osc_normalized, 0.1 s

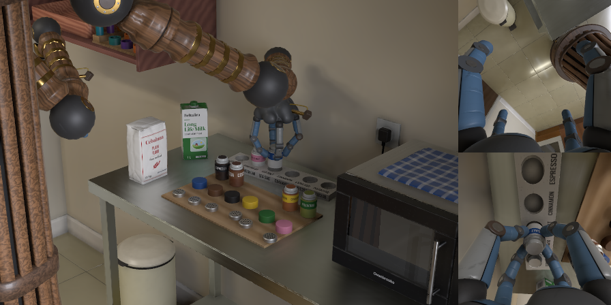R 776 -290 77, 0 0 -100, -59 80 0, 38, tips 0 -29 178, 29 0 178, 0 29 178, -29 0 178. L 439 270 163, 0 0 -100, 0 -100 0, 195, tips 0 110 179, 110 0 179, 0 -110 179, -110 0 179. Camera -1085 -1247 988, 79 47 -40, 52 -86 0

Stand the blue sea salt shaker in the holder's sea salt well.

[0.006, 0.005, -0.032, 0.010, -0.010, 0.001, 0.76, 0.000, 0.000, 0.000, 0.000, 0.000, 0.000, 0.000, 0.000, 0.000, 0.000, 0.000, 0.000, 0.000, 0.000, 0.000, 0.000, 0.000, 0.000, -1.00, 0.000, 0.000, 0.000, 0.000, 0.000, 0.000, 0.000, 0.000, 0.000, 0.000, 0.000, 0.000]
